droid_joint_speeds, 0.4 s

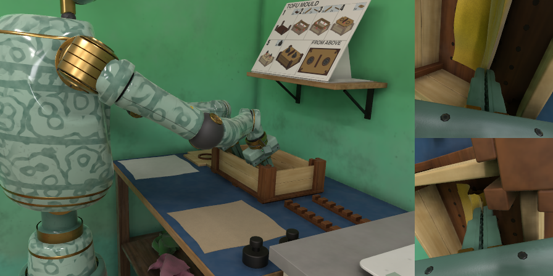R joints 62 10 -61 58 55 -81 -23, 657 -105 886, 47 0 -88, -88 1 -47, 2. L joints 59 6 -52 56 48 -82 -28, 659 93 887, 48 -1 -88, -88 2 -48, 2. Torso joints 372. Base. Camera -119 -1127 1307, 45 86 -23, 89 -46 2

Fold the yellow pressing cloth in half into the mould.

[0.08, -0.15, 0.07, -0.36, 0.27, -0.17, -0.16, 1.00, 0.11, -0.15, 0.07, -0.38, 0.22, -0.16, -0.12, 1.00, 0.000, 0.000, 0.000, 0.000]
